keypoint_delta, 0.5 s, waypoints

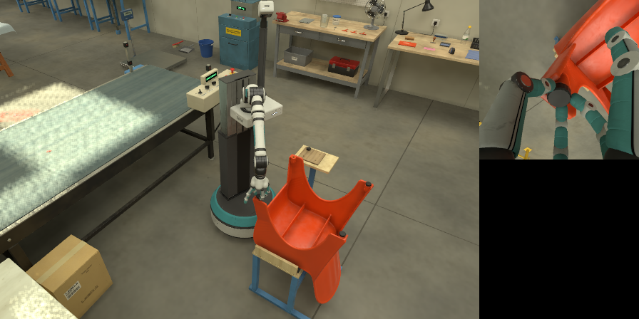R 113 1353 1370, 0 100 0, 77 0 -64, 28, tips 0 -22 146, 89 -29 145, 15 16 146, -9 19 146, -89 -29 145. Base. Camera 1840, 0 62 78, 100 0 0

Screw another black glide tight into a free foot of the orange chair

R500499501495501505506501494t500495500i502499499m503503499r497504500l499499500 B500500500
